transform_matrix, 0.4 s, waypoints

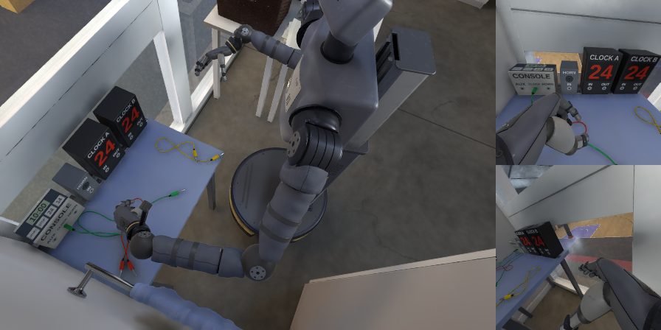R 416 -269 91, 6 81 -58, 100 -7 0, 96, tips 15 -12 123, 21 106 124, 4 106 125, -13 107 122, -28 104 102. L 548 321 97, -5 -64 -77, -100 8 -1, 15, tips 15 -26 124, 15 -68 126, 6 -43 74, -10 -40 66, -22 -39 60. Base. Camera 232 559 1052, -2 -42 -91, -99 -14 9
right matrix: 0.037 0.998 0.056 0.416 0.581 -0.067 0.811 -0.269 0.813 0.003 -0.582 0.091; gripper: 0.096; thumb: 0.015 -0.012 0.123; index: 0.021 0.106 0.124; middle: 0.004 0.106 0.125; ring: -0.013 0.107 0.122; little: -0.028 0.104 0.102
left matrix: -0.064 -0.997 -0.045 0.548 -0.764 0.078 -0.640 0.321 0.641 -0.006 -0.767 0.097; gripper: 0.015; thumb: 0.015 -0.026 0.124; index: 0.015 -0.068 0.126; middle: 0.006 -0.043 0.074; ring: -0.010 -0.040 0.066; little: -0.022 -0.039 0.060
base: 0.000 0.000 0.000

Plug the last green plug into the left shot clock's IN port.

right matrix: 0.037 0.998 0.056 0.417 0.581 -0.067 0.811 -0.269 0.813 0.003 -0.582 0.091
left matrix: -0.391 -0.863 -0.321 0.495 -0.658 0.506 -0.558 0.281 0.643 -0.007 -0.766 0.086; gripper: 0.014; index: 0.015 -0.068 0.125; middle: 0.006 -0.044 0.073; little: -0.021 -0.039 0.059
